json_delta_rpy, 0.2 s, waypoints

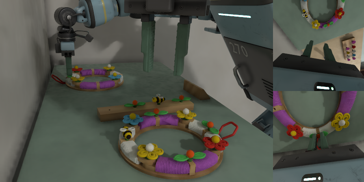R 664 -312 50, 0 0 -100, -13 99 0, 13. L 442 305 220, 1 0 -100, -87 49 -1, 36. Base. Camera 533 656 305, -13 -93 -33, -99 14 2

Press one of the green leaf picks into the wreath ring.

{"right": {"position": {"x": 0.0, "y": 0.0, "z": -2.0}, "rotation": {"roll": 0.0, "pitch": 0.2, "yaw": 0.0}, "grip": 0.00}, "left": {"position": {"x": 1.1, "y": -0.5, "z": -0.5}, "rotation": {"roll": 0.0, "pitch": 0.1, "yaw": 0.0}}, "base": {"forward": 0.1, "left": 0.0, "turn_left": 0.0}}
